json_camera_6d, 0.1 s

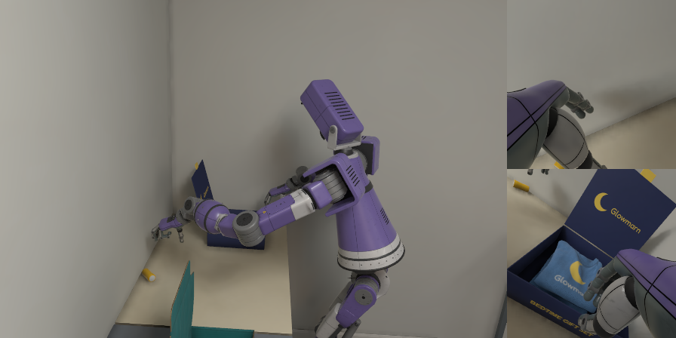R 97 195 2111, -17 93 32, -98 -19 3, 19, tips 15 30 124, 21 64 125, 4 64 125, -13 64 122. L -346 284 1807, -10 83 56, 99 12 1, 89, tips 15 4 125, 23 -100 126, 6 -100 125, -10 -40 66. Base. Camera 1008, 4 -95 -32
{"right": {"position": [0.097, 0.195, 2.111], "rotation": [-0.087, 0.312, -0.946, -0.982, -0.188, 0.029], "gripper": 0.019, "thumb": [0.015, 0.030, 0.124], "index": [0.021, 0.064, 0.125], "middle": [0.004, 0.064, 0.125], "ring": [-0.013, 0.064, 0.122]}, "left": {"position": [-0.346, 0.284, 1.807], "rotation": [0.057, -0.553, 0.831, 0.993, 0.116, 0.009], "gripper": 0.089, "thumb": [0.015, 0.004, 0.125], "index": [0.023, -0.100, 0.126], "middle": [0.006, -0.100, 0.125], "ring": [-0.010, -0.040, 0.066]}, "base": [0.000, 0.000, 0.000]}

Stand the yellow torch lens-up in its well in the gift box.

{"right": {"position": [0.097, 0.195, 2.111], "rotation": [-0.087, 0.312, -0.946, -0.982, -0.188, 0.029], "gripper": 0.019, "thumb": [0.015, 0.030, 0.124], "index": [0.021, 0.063, 0.125], "middle": [0.004, 0.064, 0.125], "ring": [-0.012, 0.064, 0.122]}, "left": {"position": [-0.346, 0.290, 1.798], "rotation": [-0.009, -0.595, 0.804, 0.992, 0.095, 0.081], "gripper": 0.083, "thumb": [0.015, 0.002, 0.124], "index": [0.023, -0.097, 0.126], "middle": [0.006, -0.095, 0.125], "ring": [-0.010, -0.040, 0.065]}, "base": [0.000, 0.000, 0.000]}
